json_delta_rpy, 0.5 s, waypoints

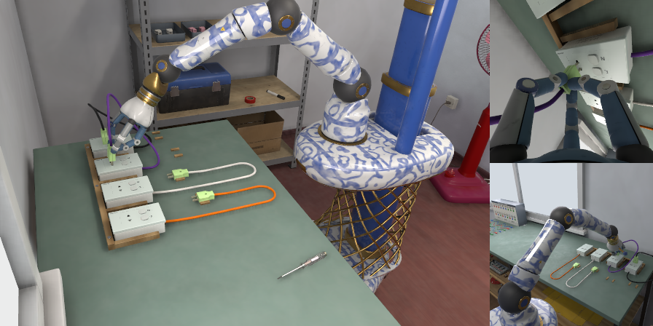R 760 -61 88, 62 10 -78, -50 81 -30, 7, tips 0 -15 146, 3 1 141, -14 9 146. Base. Camera 861 966 686, -36 -76 -54, -92 40 5

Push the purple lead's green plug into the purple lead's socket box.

{"arm": {"position": {"x": -0.7, "y": -3.2, "z": -1.6}, "rotation": {"roll": 0.0, "pitch": -0.1, "yaw": 0.1}, "grip": 0.00, "thumb": {"thumb_x": 0.0, "thumb_y": 5.7, "thumb_z": -2.6}, "index": {"index_x": 4.5, "index_y": 3.2, "index_z": 2.5}, "middle": {"middle_x": 7.5, "middle_y": -7.5, "middle_z": -5.1}}, "base": {"forward": 0.1, "left": 0.0, "turn_left": 0.0}}
